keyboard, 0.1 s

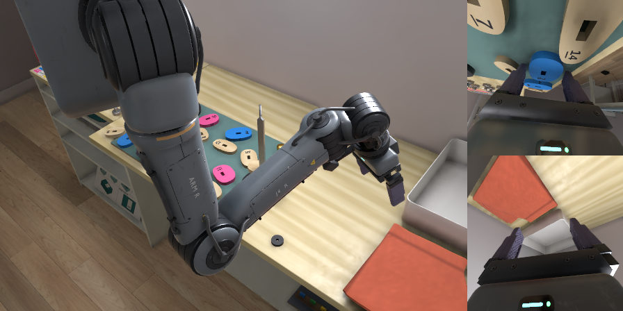R 268 661 647, 32 94 13, -37 0 93, 94. L -361 918 1126, -46 82 34, -58 1 -82, 73. Base. Camera 948, -5 65 75, 100 7 0

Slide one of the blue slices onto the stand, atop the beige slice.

-
